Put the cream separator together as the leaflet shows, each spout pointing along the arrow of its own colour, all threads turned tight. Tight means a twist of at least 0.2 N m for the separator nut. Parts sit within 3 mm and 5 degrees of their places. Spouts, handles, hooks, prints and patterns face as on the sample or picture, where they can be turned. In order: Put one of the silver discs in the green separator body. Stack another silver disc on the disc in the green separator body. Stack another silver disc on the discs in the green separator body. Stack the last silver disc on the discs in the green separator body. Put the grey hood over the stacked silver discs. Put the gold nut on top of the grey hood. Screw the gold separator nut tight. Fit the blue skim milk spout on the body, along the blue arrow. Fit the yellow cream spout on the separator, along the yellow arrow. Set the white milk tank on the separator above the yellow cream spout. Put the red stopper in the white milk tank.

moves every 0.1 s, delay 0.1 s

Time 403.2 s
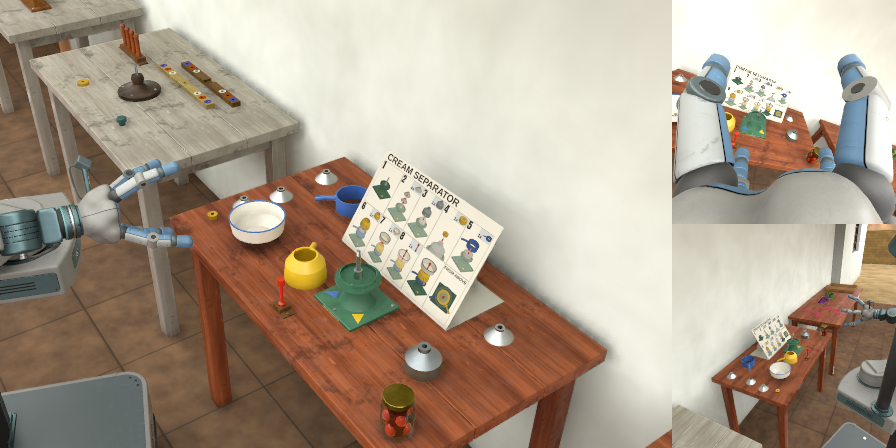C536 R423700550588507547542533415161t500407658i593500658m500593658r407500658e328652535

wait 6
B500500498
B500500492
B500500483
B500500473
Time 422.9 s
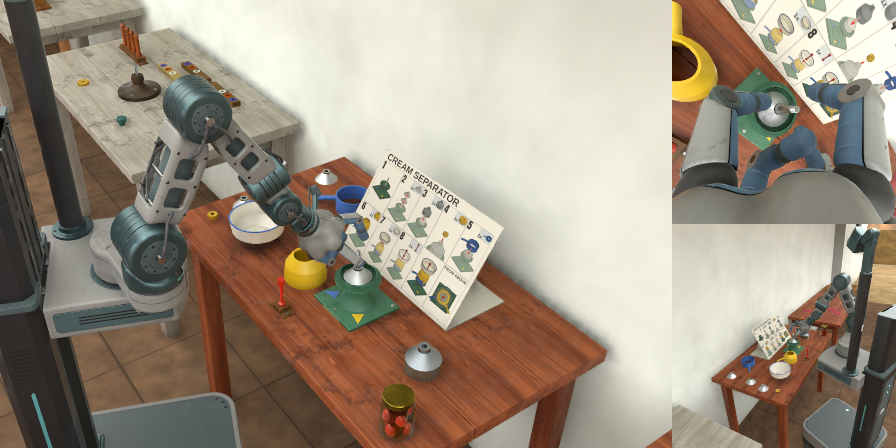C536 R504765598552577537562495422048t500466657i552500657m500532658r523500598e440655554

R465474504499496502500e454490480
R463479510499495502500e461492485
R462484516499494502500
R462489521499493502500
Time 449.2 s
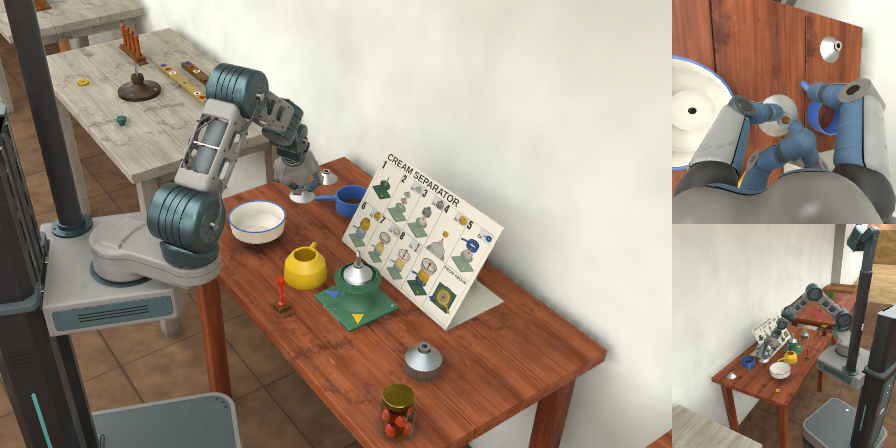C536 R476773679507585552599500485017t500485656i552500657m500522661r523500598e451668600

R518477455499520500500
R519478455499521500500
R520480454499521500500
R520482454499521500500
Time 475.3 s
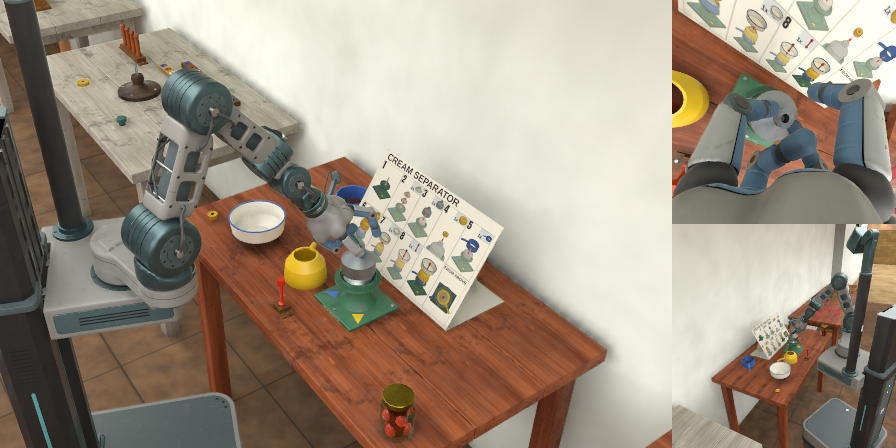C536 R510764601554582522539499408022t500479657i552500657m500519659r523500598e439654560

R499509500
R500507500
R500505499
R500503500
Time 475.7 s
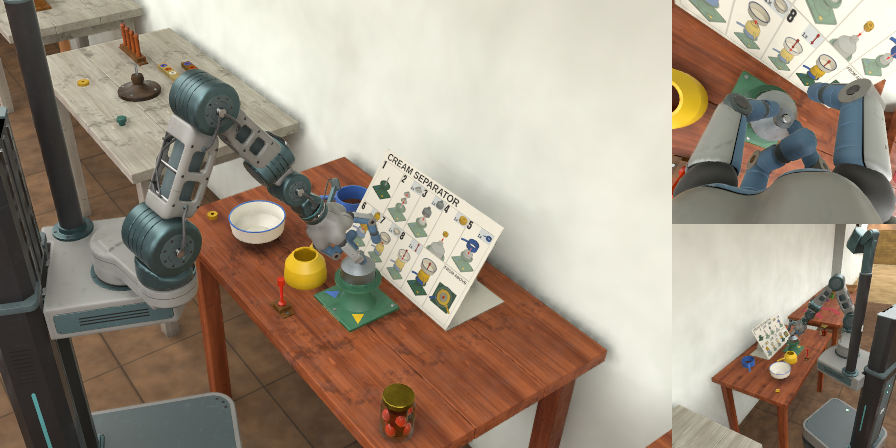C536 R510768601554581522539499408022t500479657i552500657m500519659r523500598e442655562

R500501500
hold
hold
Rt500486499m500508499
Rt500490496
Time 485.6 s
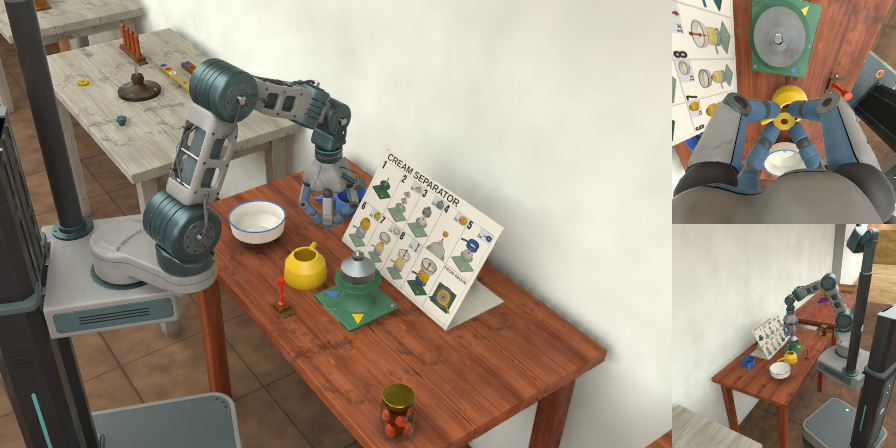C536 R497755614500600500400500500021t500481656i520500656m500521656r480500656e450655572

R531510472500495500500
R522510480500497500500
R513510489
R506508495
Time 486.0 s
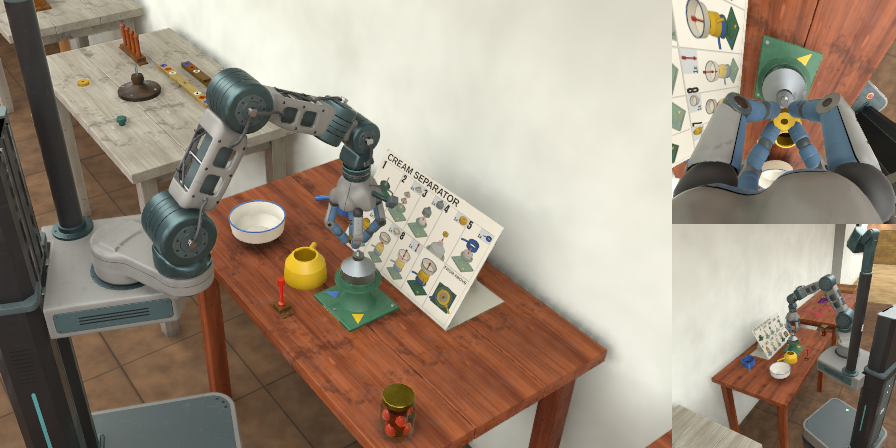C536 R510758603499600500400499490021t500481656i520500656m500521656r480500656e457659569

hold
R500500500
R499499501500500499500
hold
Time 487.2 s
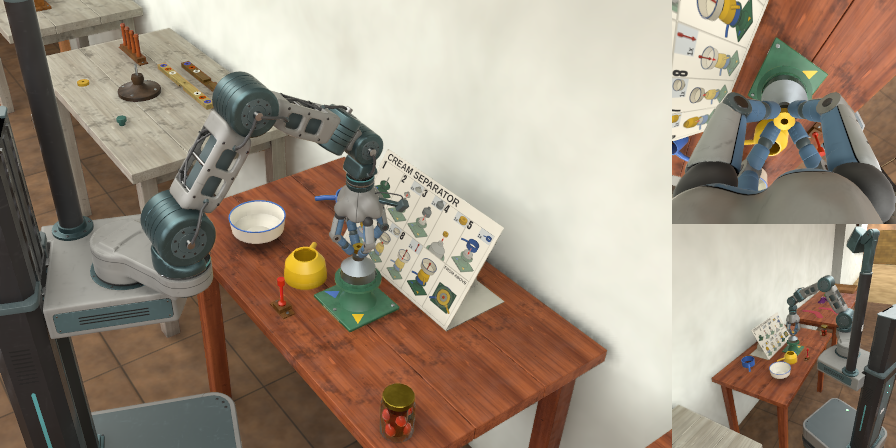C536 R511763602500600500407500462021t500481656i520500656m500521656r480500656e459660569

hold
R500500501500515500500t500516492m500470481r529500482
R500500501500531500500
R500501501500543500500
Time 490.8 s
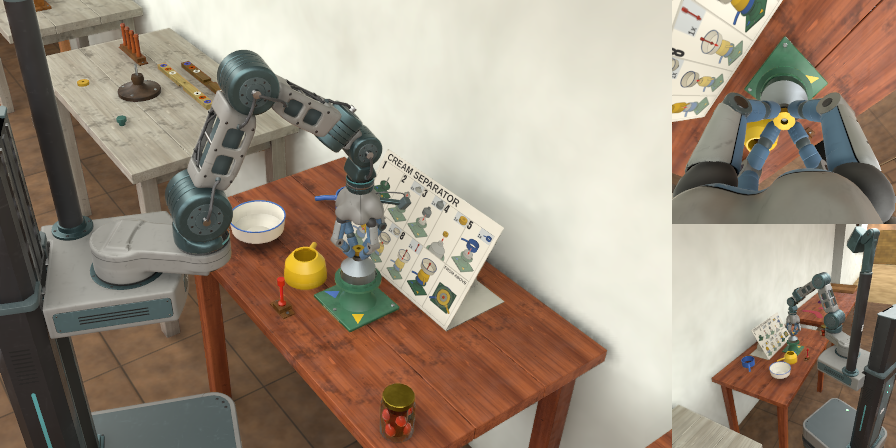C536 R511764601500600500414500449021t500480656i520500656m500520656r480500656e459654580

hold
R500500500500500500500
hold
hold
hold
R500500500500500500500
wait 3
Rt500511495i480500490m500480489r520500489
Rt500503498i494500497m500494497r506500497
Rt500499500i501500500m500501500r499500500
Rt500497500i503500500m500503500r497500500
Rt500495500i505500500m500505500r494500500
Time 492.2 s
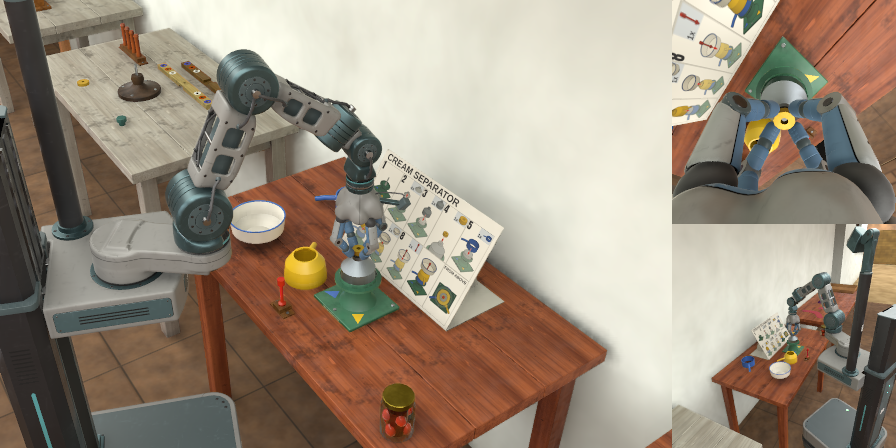C536 R511764601500600500413500450025t500479656i522500657m500522657r478500657e459654580

Rt500492500i508500500m500508500r491500500
Rt500493501
Rm500504501r496500501
R500500500500496500500i502500501
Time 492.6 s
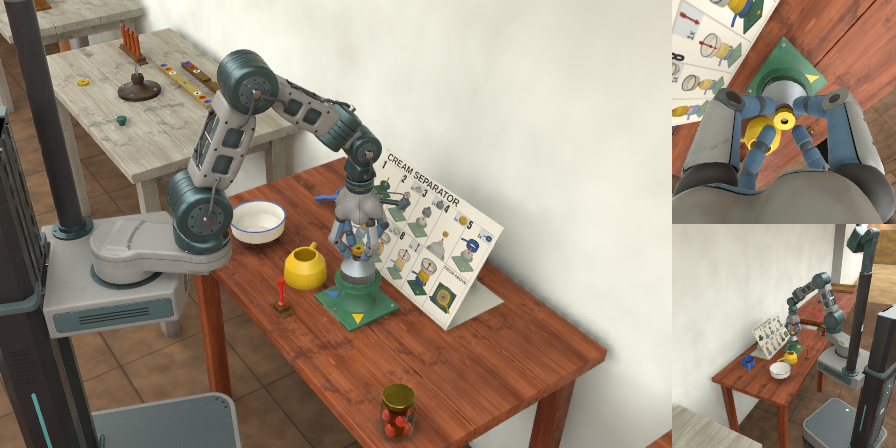C536 R511764602500600500413500450040t500471657i529500657m500530657r470500657e459654580

R500500500500483500500
R501501500500469500500
R501501500500457500500
R500500500500449500500
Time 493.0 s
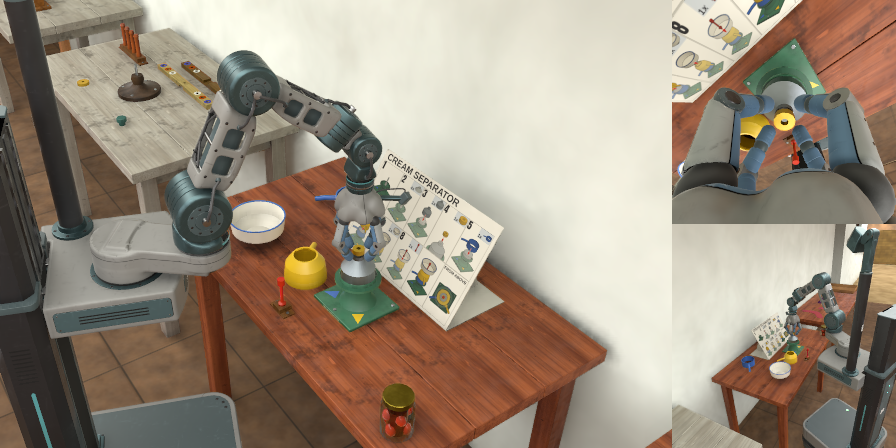C536 R512764602500600500433500425042t500470657i531500658m500530658r470500658e459654579

R500499500500446500500
R500500500500445500500
R500500500500445500500
R500500500500446500500
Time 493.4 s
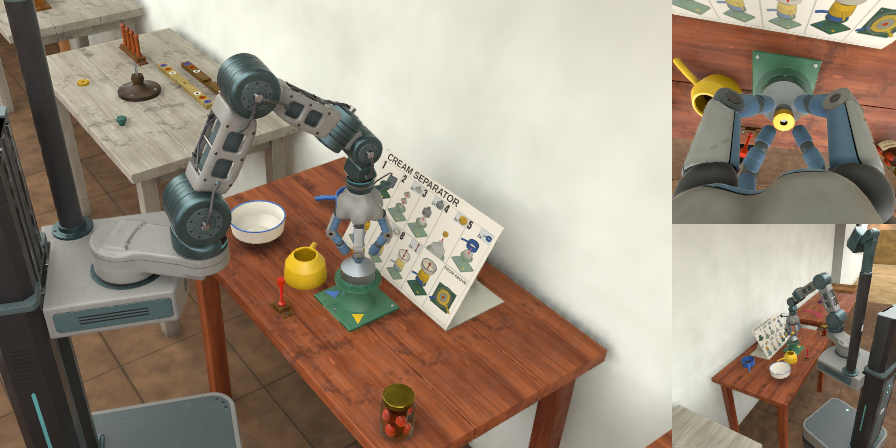C536 R512764602500600500506500400042t500470657i531500658m500530658r470500658e460655578

R500500500500446500500
R500500500500445500500
R500500500500445501500e501504493
R500500500500446501500
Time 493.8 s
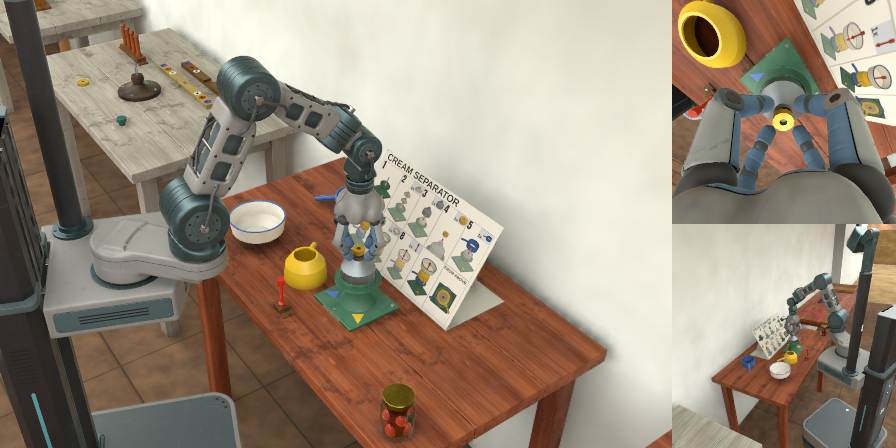C536 R512764602500600500576500435042t500470657i531500658m500530658r470500658e460656576

R500500500500446500500
R500500501500445500500
R500500500500445500500
R500500499500445500500
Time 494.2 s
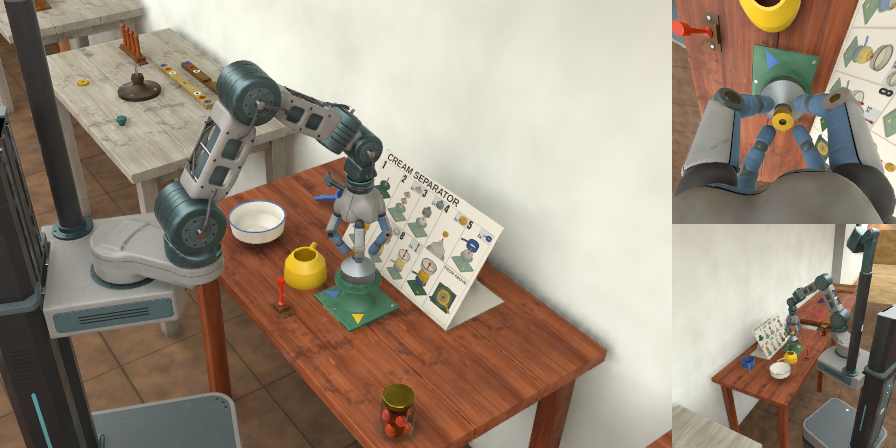C536 R511764602500600500600500510042t500470657i531500658m500530658r470500658e460657574

R500500500500446500500
R500500500500446500500
R500500500500445501500
R500500500500445500500
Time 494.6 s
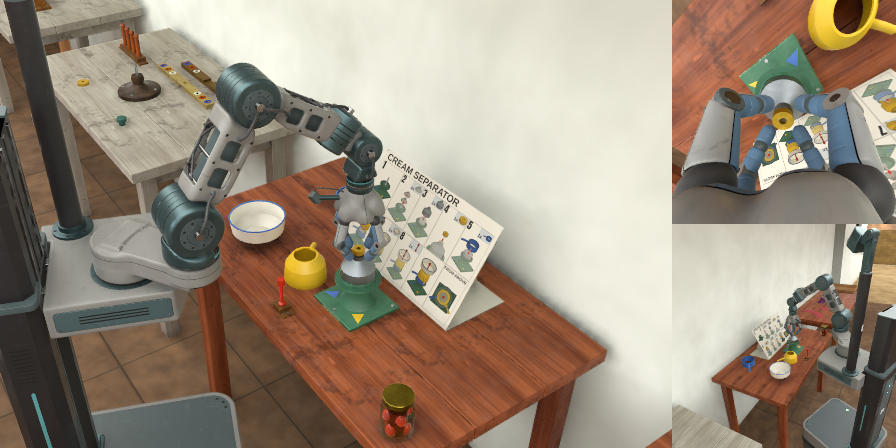C536 R512764602500600500562500578042t500470657i531500658m500530658r470500658e460658573

R500500500500445500500
R500500500500446500500
R500500500500446500500
R500500500500445500500e499504496
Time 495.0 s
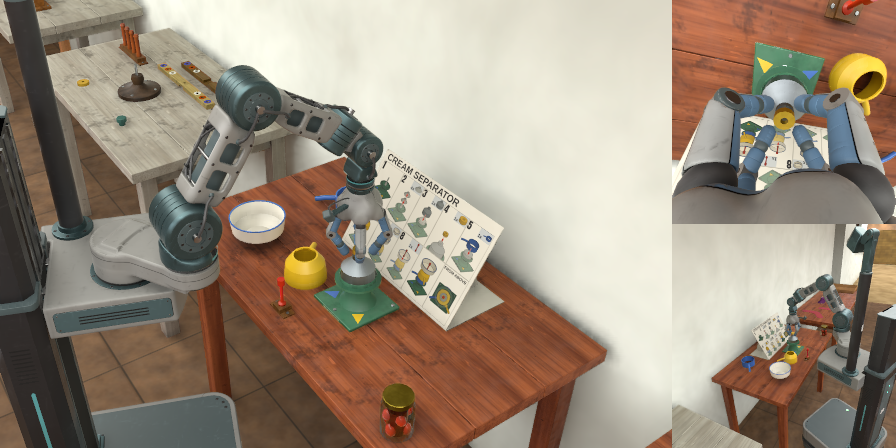C536 R512764602500600500487500599042t500470657i531500658m500530658r470500658e460658572

R500500500500445500500
R500500500500446500500
R500499501500446500500
R499500500500445500500
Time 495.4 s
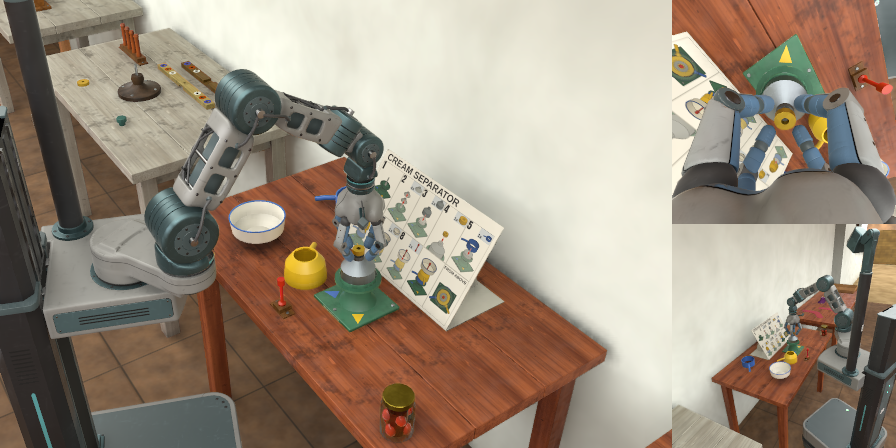C536 R512764602500600500420500560042t500470657i531500658m500530658r470500658e460660571

R500500499500445500500
R500500499500447500500
R500500501500454500500
R500500501500464500500
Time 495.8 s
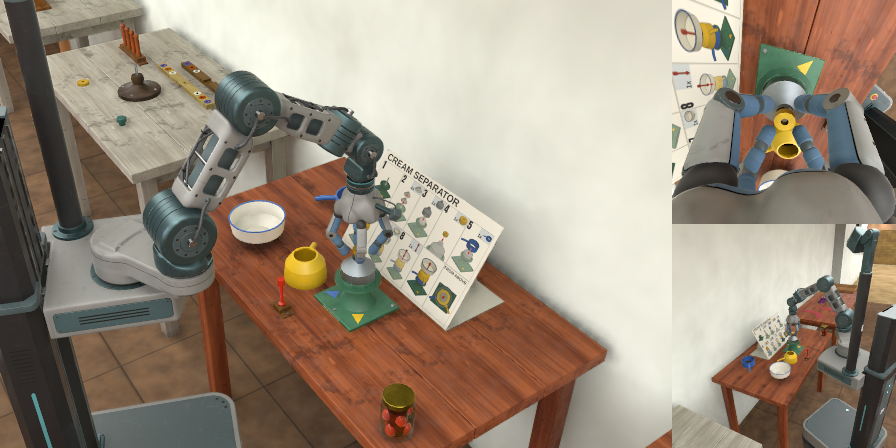C536 R511764602500600500401500486042t500470657i531500658m500530658r470500658e460660570

R500500500500480500500
hold
hold
Ri498500500m500499500r502500500
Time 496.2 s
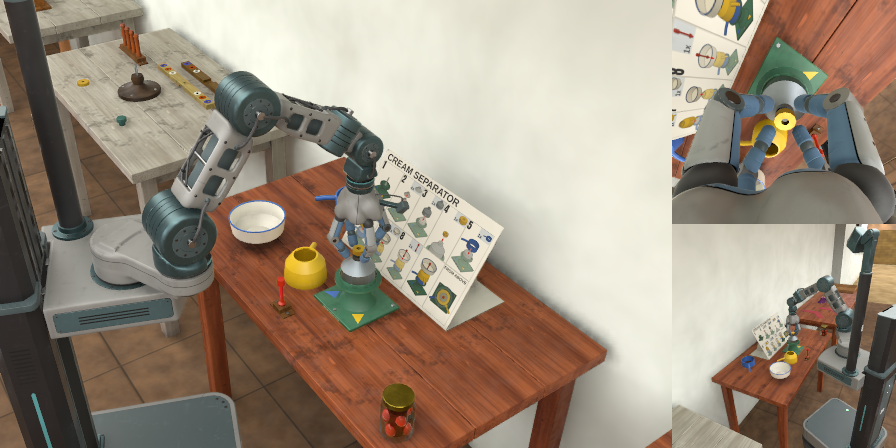C536 R511764602500600500408500461042t500470657i531500658m500530658r470500658e460660570

Rt500511500i489500500m500489500r511500500
Rt500507497i487500495m500487495r513500495
Rt500504500i495500500m500495500r505500500
Rt500501500i497500499m500497499r502500499
Rt500512496i480500491m500481491r519500491
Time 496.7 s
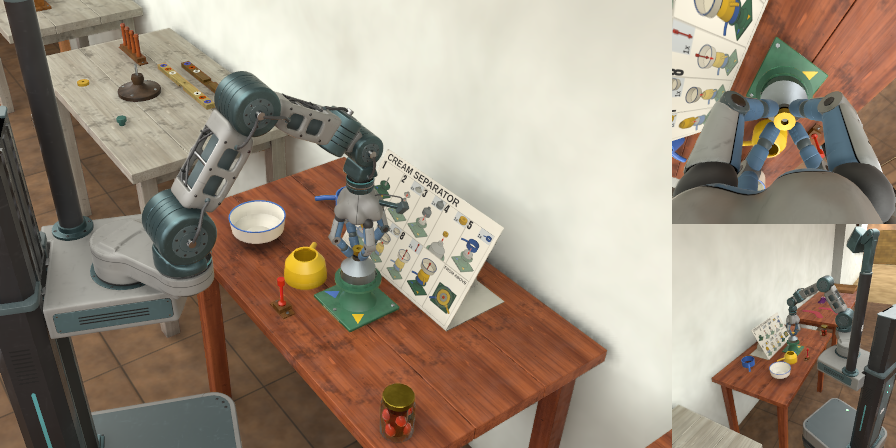C536 R511765602500600500408500462026t500477656i523500656m500522656r479500656e460660570

Rt500523487i465500477m500465478r534500478
Rt500523486i463500474m500463475r536500475
Rt500520488i466500477m500466477r533500478
R500499500500509500500t500519489i467500478m500467478r532500479
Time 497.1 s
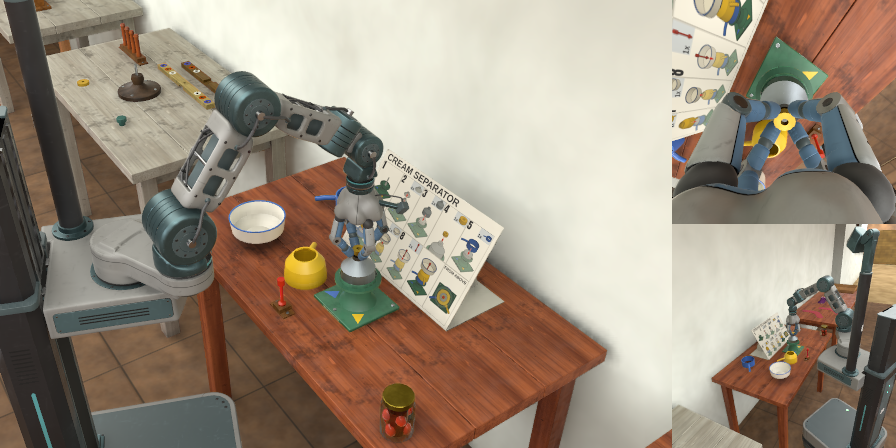C536 R511765602500600500408499462021t500481655i521500656m500521656r481500656e460661570

R500499500500523499500
R500499500500537499500t500518490i467500479
R500499500500547500500t500521488i464500475m500464475r535500476e500501499
R500499500500553500500t500522487i463500473m500463473r536500474
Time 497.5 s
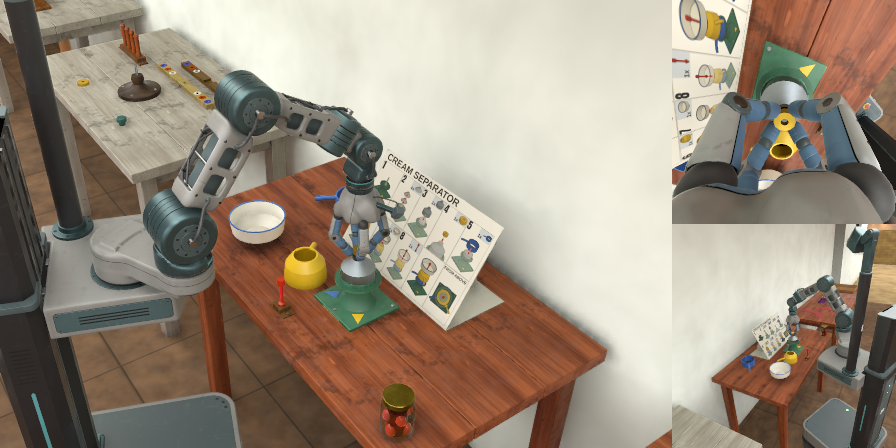C536 R511765602500600500400500491021t500481655i521500656m500520656r481500656e459660571

R500499500500555500500
R500499500500555500500
R500499501500555500500
R500499501500555500500
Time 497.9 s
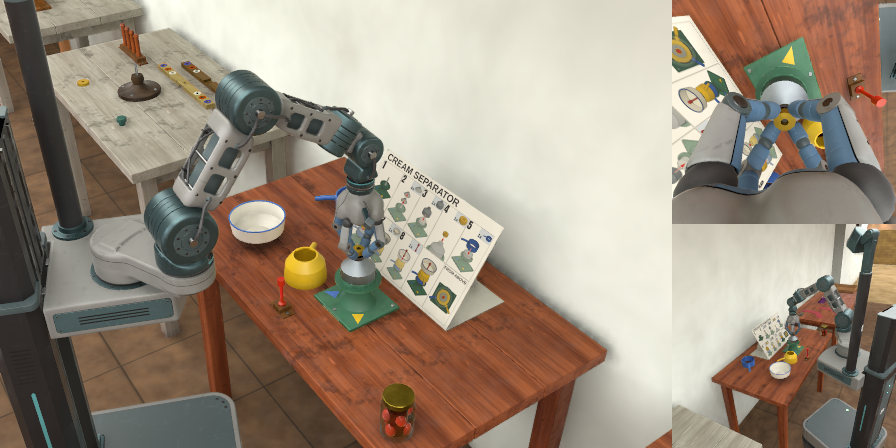C536 R512765601500600500424500565021t500481655i520500656m500520656r481500656e460660571

R500499501500554500500
R500499501500554500500
R500499501499555500500
R500499501499555500500e500499501
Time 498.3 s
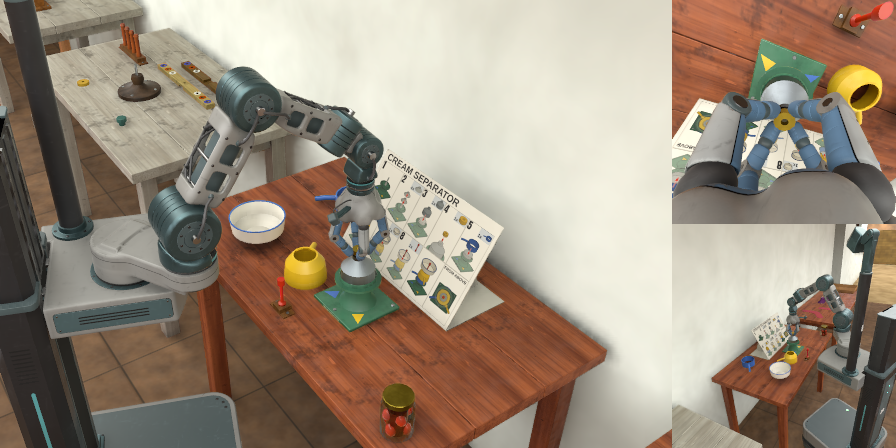C536 R512765601500600500493500600021t500481655i520500656m500520656r481500656e460659572

R500499501500554500500
R500499501500554499500
R500499501500555500500
R501499501500555500500
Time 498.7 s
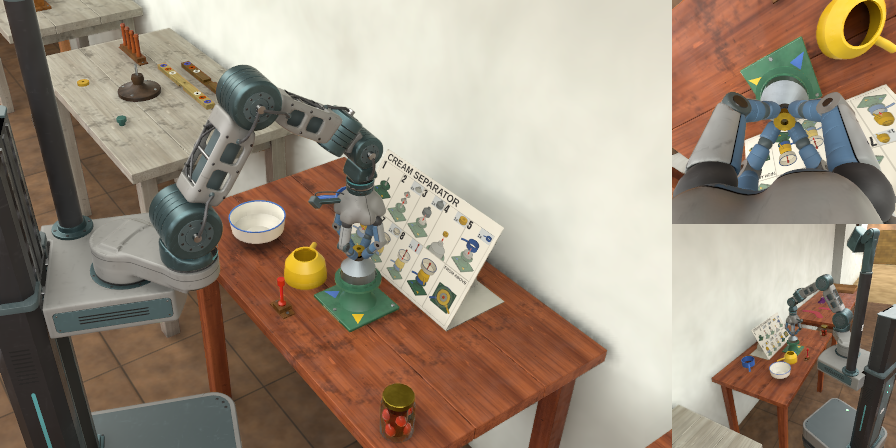C536 R511765601500600500567500574021t500481655i520500656m500520656r481500656e460658572

R501499501500555500500
R501499502500555500500
R501499501500555500500i463501473r537501473
R501499501500554499500
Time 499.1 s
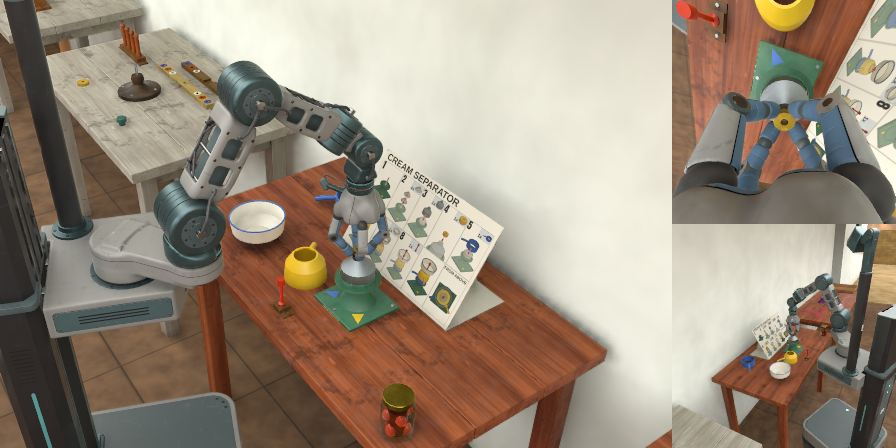C536 R511765601499600500600501503021t500481655i520500656m500520656r481500656e460657574

R501499501500554499500
R501499501500555500500e499500501
R501499501500555500500
R501499501500555499500
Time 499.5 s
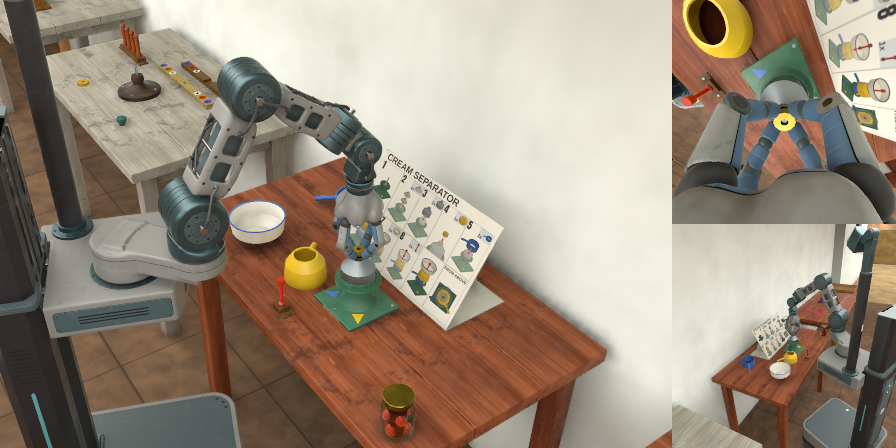C536 R511765601500600500572500430021t500481655i520500656m500520656r481500656e460656575

R501499501500555499500
R501499501500555500500
R501499501500554500500
R501499501500554499500
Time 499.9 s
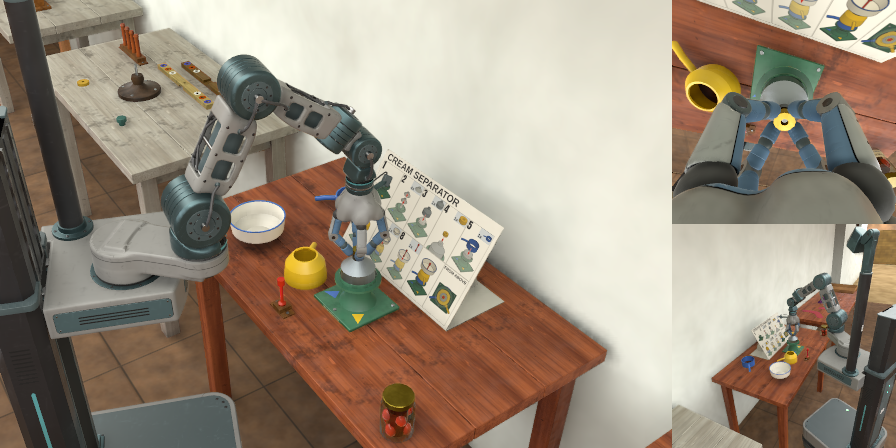C536 R511765601500600500499500400021t500481655i520500656m500520656r481500656e460655577

R501499500500555499500
R501499500500550500500e500499501
R501499500500542500500
R501499500500528500500
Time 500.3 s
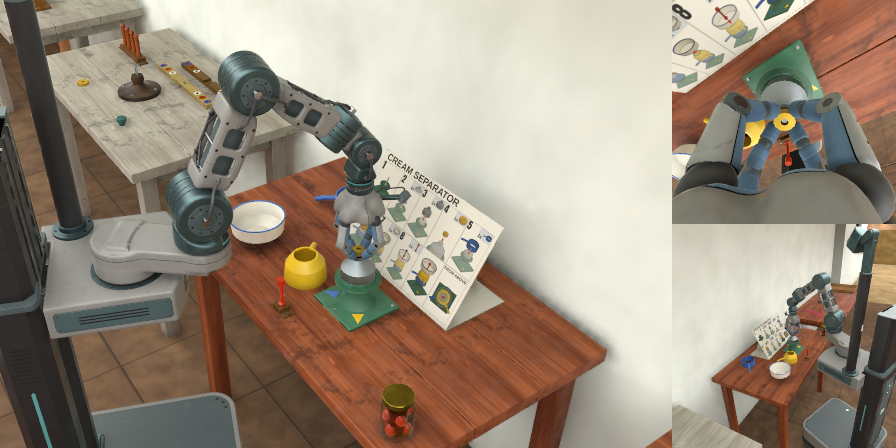C536 R511765602500600500430500429021t500481655i520500656m500520656r481500656e460655579

R501499500500513500500
hold
hold
Rt500515492i472501483m500472483r528501483
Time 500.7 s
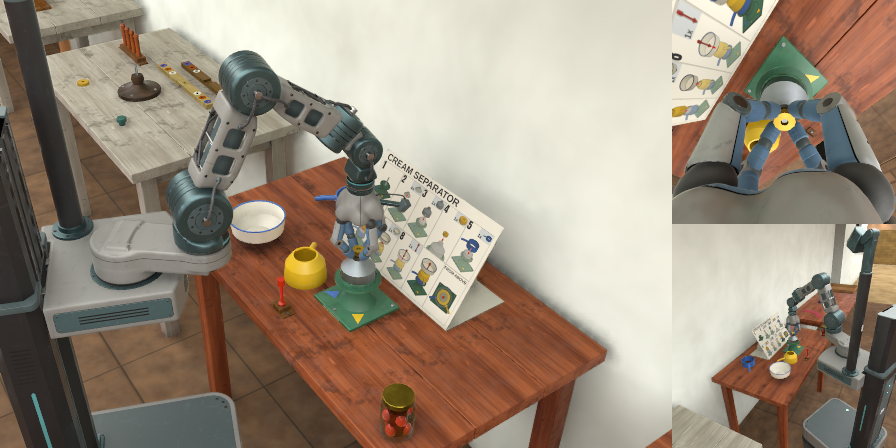C536 R511765602499600500414499449022t500480655i521500656m500521656r480500656e460655580

Rt500505498i491500496m500491496r509500496
Rt500499500i501500500m500501500r499500500
Rt500497500i503500500m500503500r497500500
Rt500495500i505500500m500505500r494500500
R500500500t500492501i507500500m500507500r492500500
Rm500507501r492500501
Ri504500501m500504501r495500501
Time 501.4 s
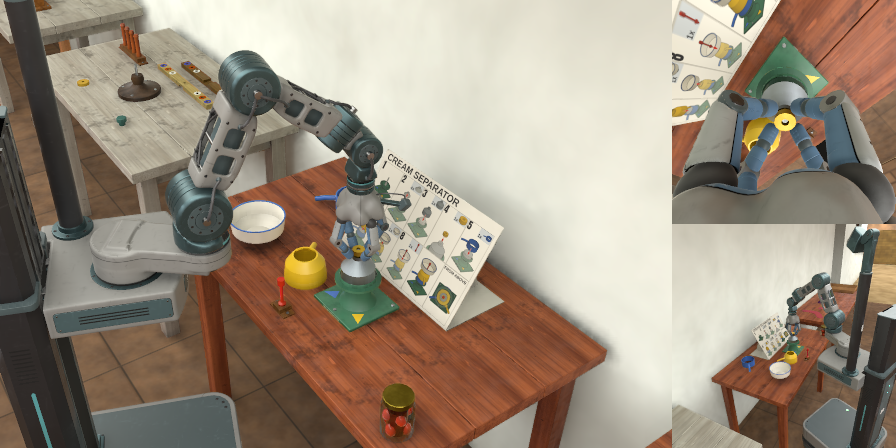C536 R512765602500600500414500449033t500475656i526500657m500526657r475500656e460655580

R500500500500497500500t500498501
R500500500500484500500
R500500500500469500500t500499501i501500500
R500500500500457500500
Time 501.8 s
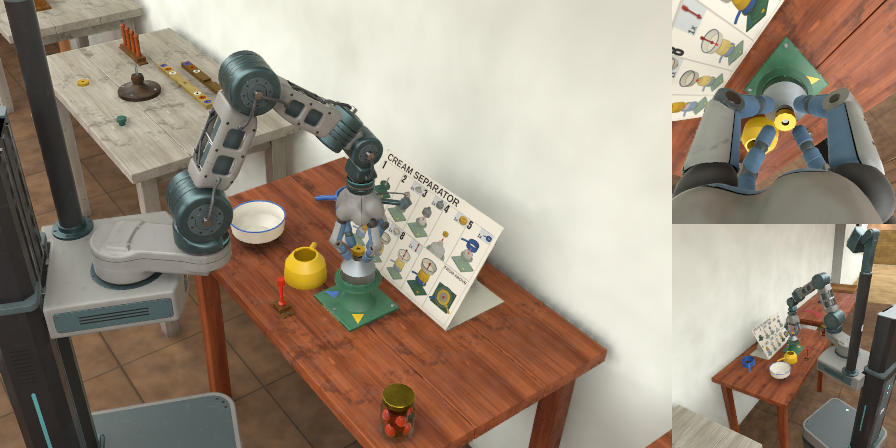C536 R512765602500600500419500441041t500470657i530500657m500530658r470500657e460655580

R500500500500450500500
R500500499500446500500
R499500500500445500500
R500499500501445500500
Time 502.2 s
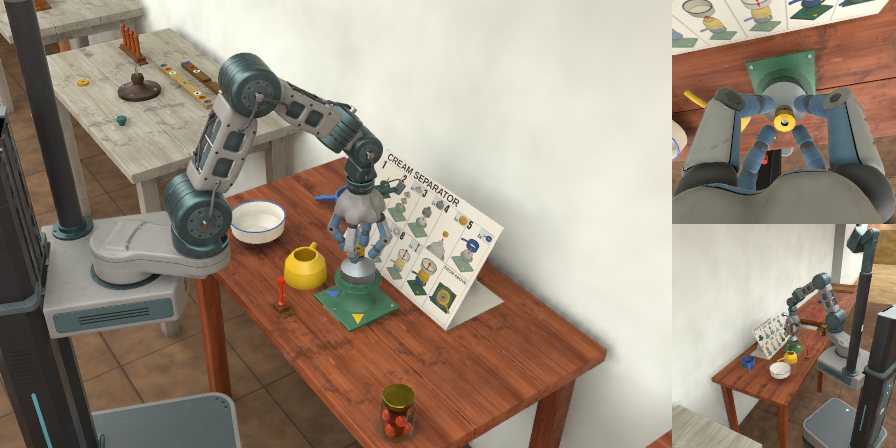C536 R512765602500600500476499403042t500470658i531500657m500530658r470500657e460655578

R500499500501445500500
R500500500500446500500
R500501500500446500500
R500500500500445500500e501504493
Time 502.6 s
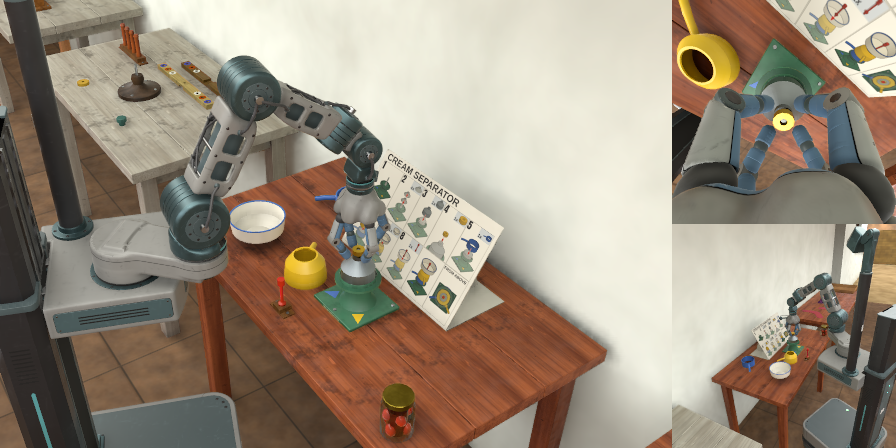C536 R511765602500600500553500415042t500470658i531500657m500530658r470500657e460656576

R500499499500445500500
R500500499500446500500
R500500501500446500500
R500500501500445500500
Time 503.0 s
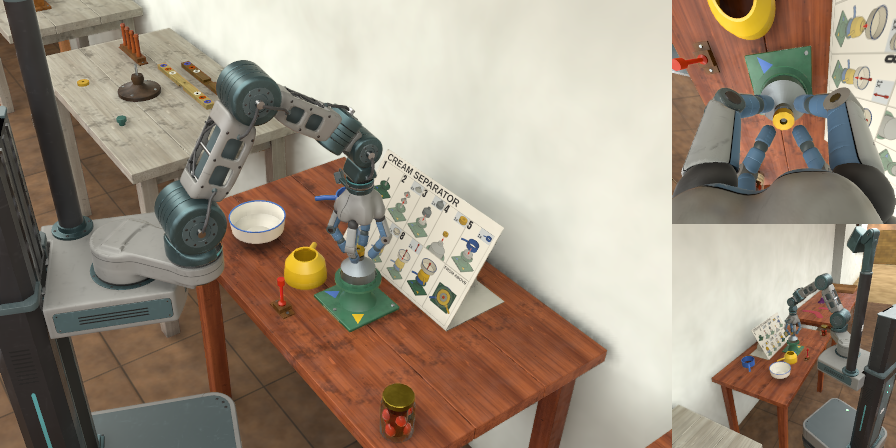C536 R512765601500600500598500479042t500470658i531500657m500530658r470500657e460657574

R500500500500445500500
R500500500500445500500
R500500500500446500500
R500500500500446500500
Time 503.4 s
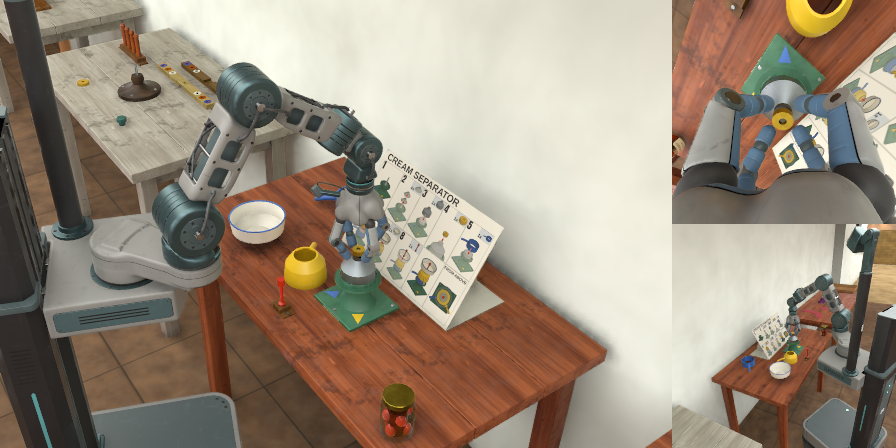C536 R512765602500600500583500556042t500470658i531500657m500530658r470500657e460658573

R500500500500445500500
R500500500500445500500
R500500499500446500500
R500500500500446500500
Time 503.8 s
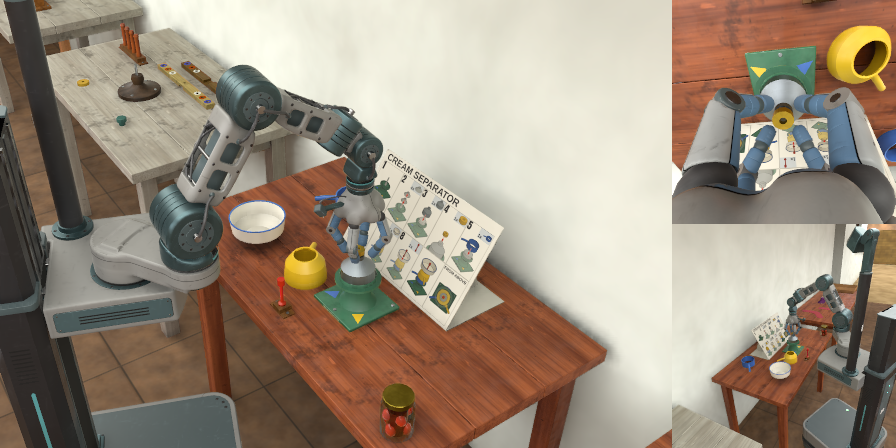C536 R512765602500600500517500599042t500470658i531500657m500530658r470500657e460658572

R500500501499445500500e499504498
R500500500500445500500
R500500499500445500500
R500500500500445500500
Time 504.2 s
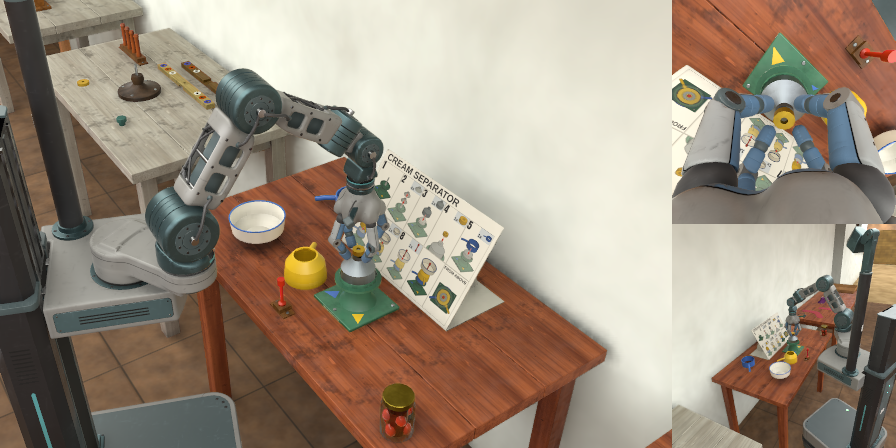C536 R512765602500600500441500581042t500470658i531500657m500530658r470500657e460660571

R500500501500446500500
R500499500500446500500
R500499499500447500500
R500500500500454500500
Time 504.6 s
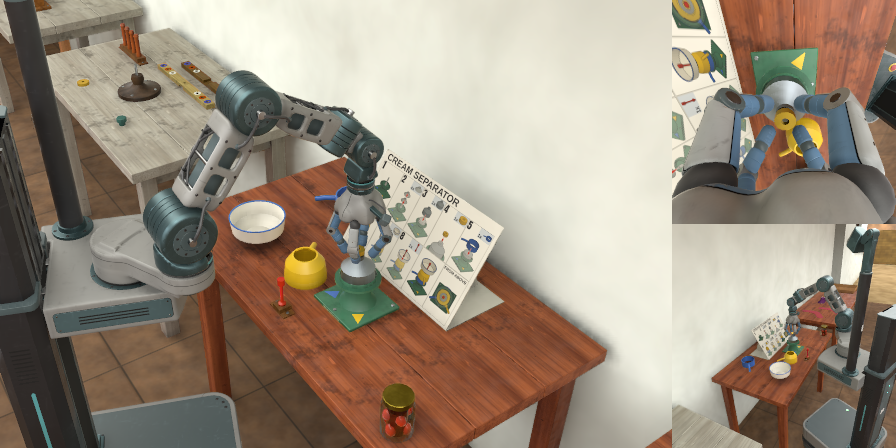C536 R512765602500600500401500514042t500470658i531500657m500530658r470500657e460660571

R500500500500464500500
R500500500501480500500
R500500500501493500500
hold
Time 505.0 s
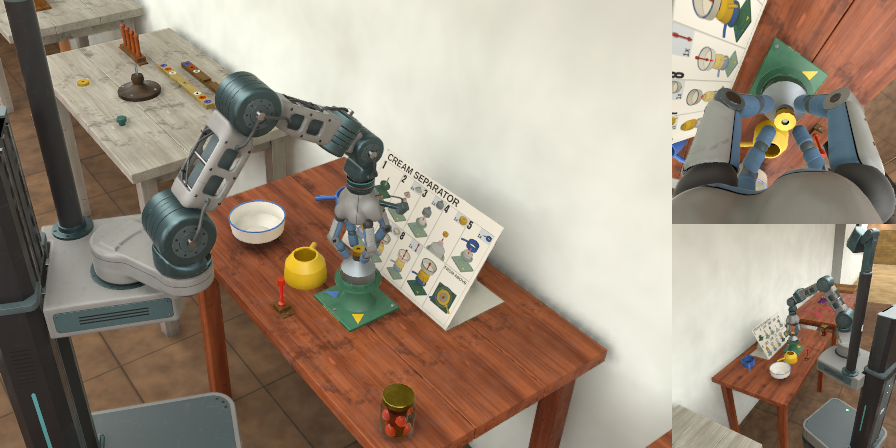C536 R512765602500600500407500462042t500470658i531500657m500530658r470500657e460661570

hold
Rt500507500i493500500m500492500r507500500
Rt500504498i495500498m500494498r505500498
Rt500514494i480500491m500479491r520500491
Rt500505500i496500500m500495500r504500500
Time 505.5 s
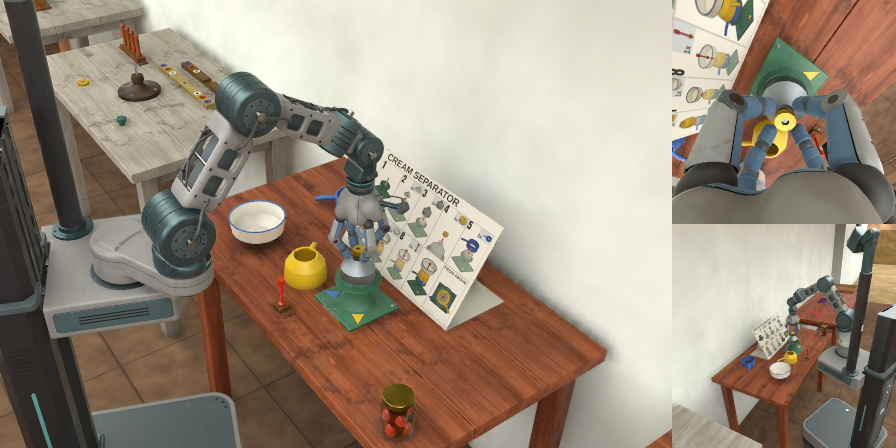C536 R512765602500600500408500461033t500474657i527500657m500526657r474500657e460661570

Rt500500502i503500502m500503501r500500502
Rt500501500i493500498m500491497r506500498
Rt500513491i475500486m500473484r524500486
Rt500524484i462500473m500460472r537500473
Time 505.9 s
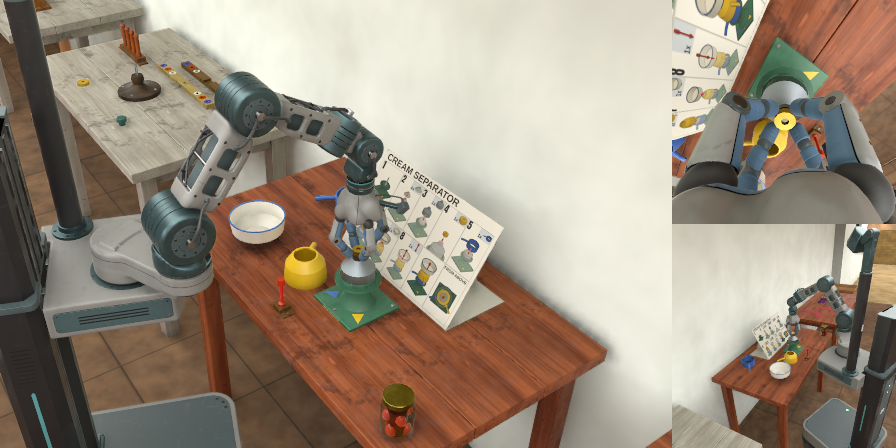C536 R512765602500600500408500461027t500478657i523500656m500524657r478500656e460661570

R500500500500503499500i463500473m500461471r536500473
R500499500500516499500m500462472
R500499500500531500500r535500474
R500499500500543500500t500521487e500501499
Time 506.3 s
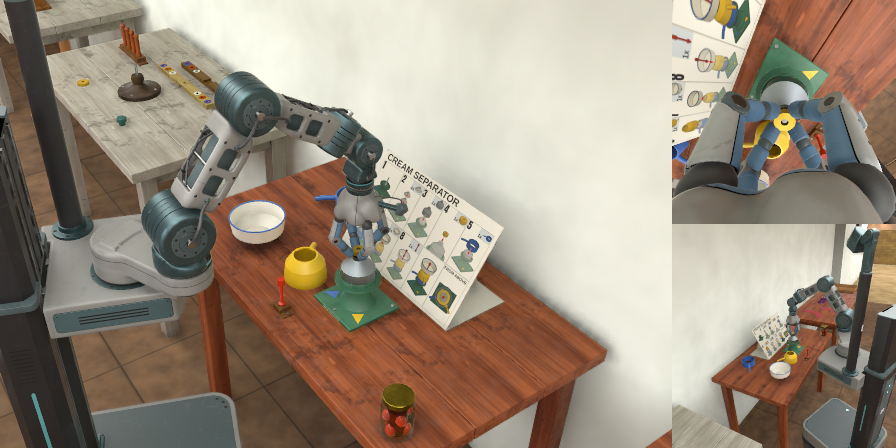C536 R511765602500600500405500470021t500481654i521500655m500521655r481500654e460660570

R500499500500550500500
R500499500500554500500
R500499500500555500500
R500499501500555500500
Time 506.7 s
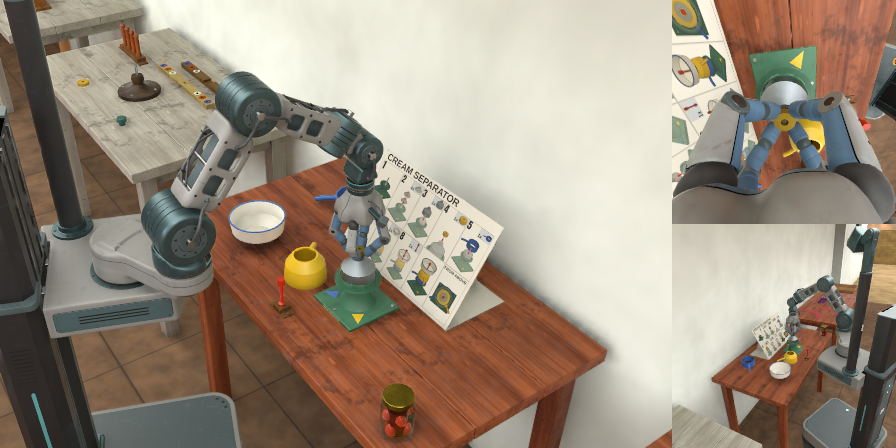C536 R512765601500600500408500539021t500481654i521500655m500521655r481500654e460660570

R500499501500555500500
R500499501499555500500
R500499501499554500500
R500499501500554500500
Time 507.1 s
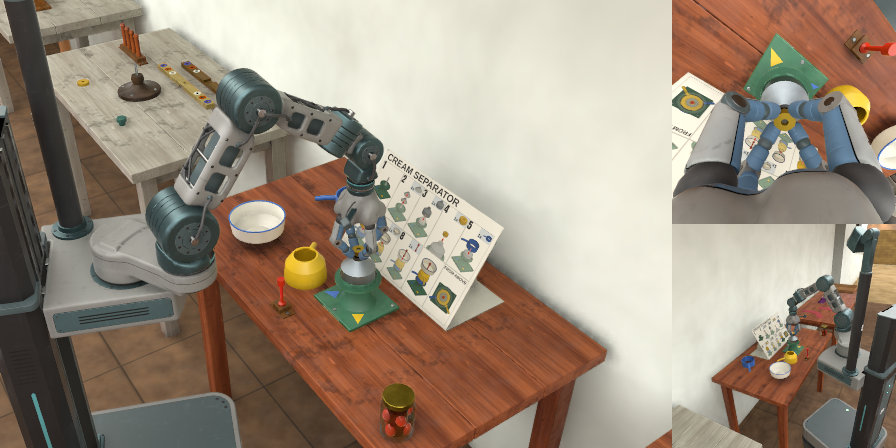C536 R512765601500600500464500593021t500481654i521500655m500520655r481500654e460659571

R500499501500555499500
R500499501500555500500e500500501
R500499501500555500500
R500499501500554500500
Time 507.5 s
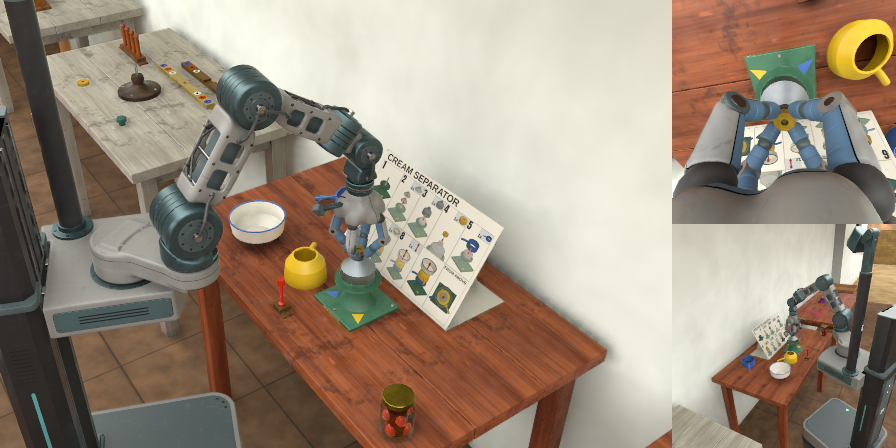C536 R511765601500600500542500591021t500481654i520500655m500520655r481500654e460658572

R501499502500554500500t500520488
R501499502500555500500
R501499502500555500500
R501499502500555500500
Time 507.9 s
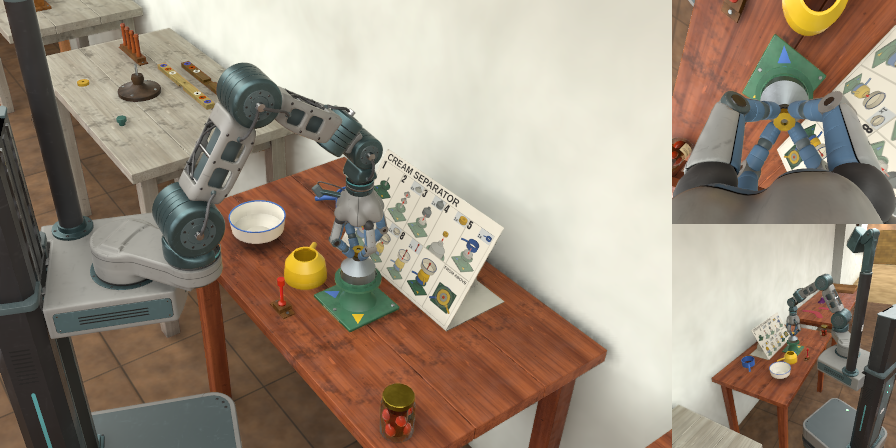C536 R511765601500600500595500533021t500480654i520500655m500520655r481500654e460657573

R501499501500554500500
R501499501500554500500e500499501
R501499501500555500500
R501499501500555500500
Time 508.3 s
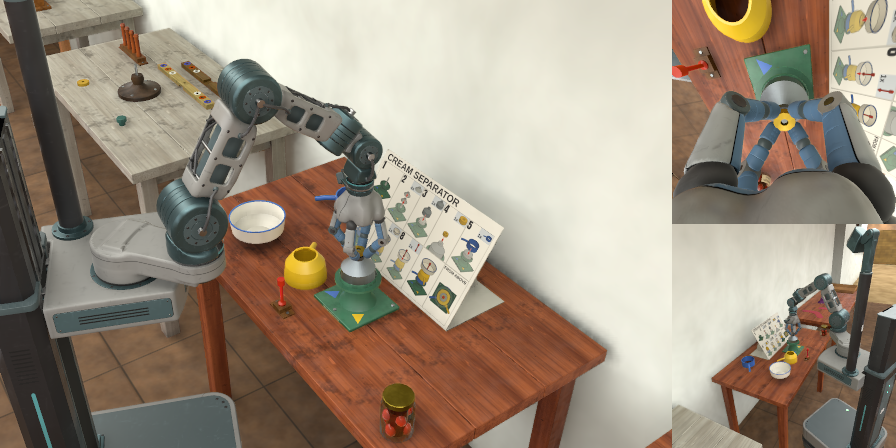C536 R511765601500600500589500455021t500481654i520500655m500520655r481500655e460657575

R501499501500555500500
R501499501500555499500
R501499501500555499500
R501499501500555500500
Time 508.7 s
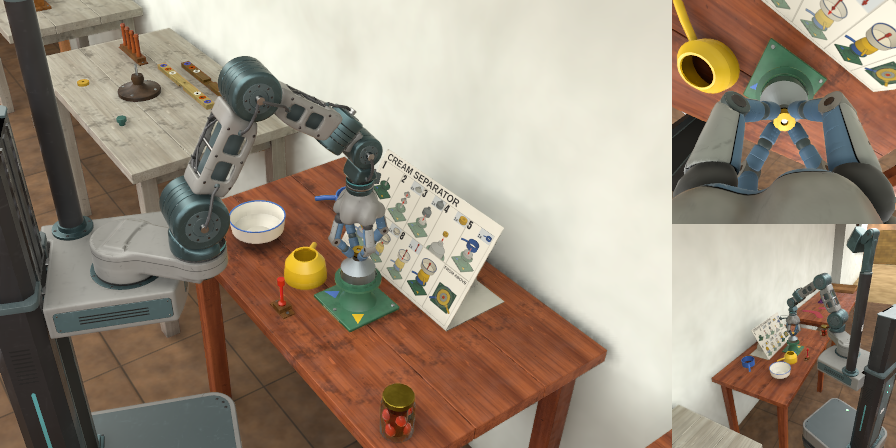C536 R511765601500600500529500404021t500481654i520500655m500520655r481500655e460656577

R501499501500554500500e500499502
R501499500500554500500
R501499500500553500500
R501499500500547500500
